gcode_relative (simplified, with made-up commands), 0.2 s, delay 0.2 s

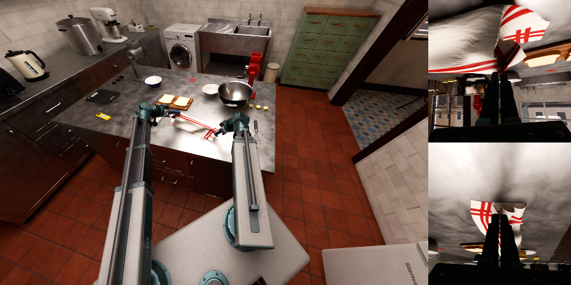R 534 -343 49, 55 20 -81, -34 94 1, 3. L 775 -194 102, 33 -74 -58, 92 40 0, 3. Camera 28 -38 697, 54 -31 -78, -49 -87 0

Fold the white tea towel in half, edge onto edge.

T1 G91 G1 X0.1 Y-0.3 Z21.9 A0.1 B-0.2 C0.0 S5.4
T2 G91 G1 X0.2 Y0.0 Z21.8 A-0.1 B0.0 C0.0 S5.6
